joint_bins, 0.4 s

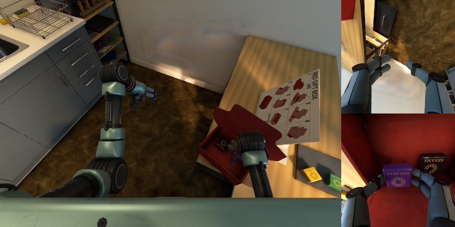R joints -17 7 116 -8 -90 -42, 361 -324 889, 15 -25 -96, 72 69 -7, 53, tips 0 -35 145, 12 35 146, -12 35 146. L joints 22 -9 95 11 -100 -88, 576 106 1030, 28 -34 -90, 11 94 -33, 33, tips 0 26 145, 12 -24 147, -12 -25 147. Torso joints 858. Base. Head 0 57. Camera 123 0 1606, 54 0 -84, 0 -100 0

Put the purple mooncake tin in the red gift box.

128 124 105 124 151 130 78 128 128 128 128 128 128 128 128 128 128 128 128 128 128 128 68 128 128 128 128 128 128 128 128 128 128 128 128 128 128 128
